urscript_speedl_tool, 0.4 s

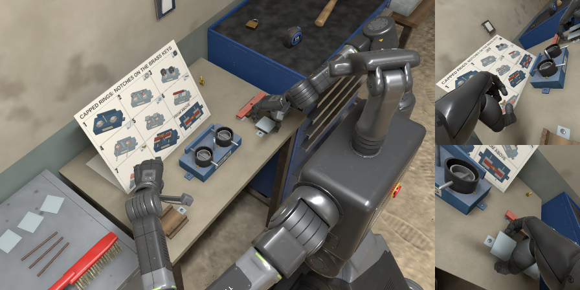R 174 1132 991, 1 100 0, -78 1 62, 68, tips 15 5 125, 24 88 126, 6 89 125, -10 40 66, -22 39 60. L -164 1036 697, -2 91 41, 5 41 -91, 9, tips 17 -30 106, 18 -64 108, 6 -44 74, -10 -40 66, -21 -39 59. Base. Camera 1157, 0 78 62, 100 0 0

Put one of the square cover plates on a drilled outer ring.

speedl(in_tool([0.000, 0.000, 0.000, 0.00, 0.00, 0.00]), a=5) # right
rq_move(116) # right
set_thumb([0.000, 0.017, 0.000]) # right
set_index([0.000, -0.021, 0.000]) # right
set_middle([-0.002, -0.021, 0.000]) # right
set_ring([0.000, 0.000, 0.000]) # right
set_little([0.000, 0.000, 0.000]) # right
speedl(in_tool([0.000, 0.000, 0.000, 0.00, 0.00, 0.00]), a=5) # left
rq_move(231) # left
set_thumb([0.000, 0.000, 0.000]) # left
set_index([0.000, 0.000, 0.000]) # left
set_middle([0.000, 0.000, 0.000]) # left
set_ring([0.000, 0.000, 0.000]) # left
set_little([0.000, 0.000, 0.000]) # left
set_base([0.000, 0.000, 0.000])
